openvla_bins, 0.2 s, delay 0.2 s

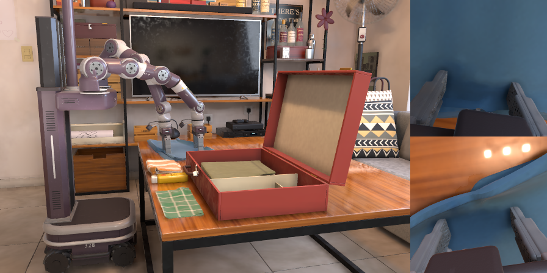R -36 61 1904, 3 98 19, 28 18 -94, 80. L -205 70 1853, 5 98 20, 29 18 -94, 80. Base. Camera 423, 0 -98 -18

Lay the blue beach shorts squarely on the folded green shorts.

128 128 128 128 128 128 203 128 128 128 128 128 128 192 128 128 128
